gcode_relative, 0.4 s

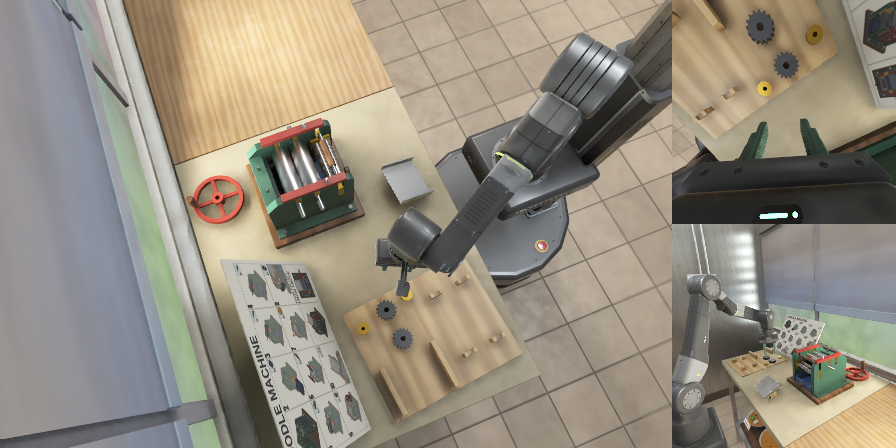R 542 179 117, 5 2 -100, 91 -42 3, 46. Base. Camera 729 362 1144, -9 -30 -95, -93 37 -3

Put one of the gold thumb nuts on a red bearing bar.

G91 G1 X-8.0 Y45.0 Z-43.3 A-1.3 B2.1 C7.6 S45.8
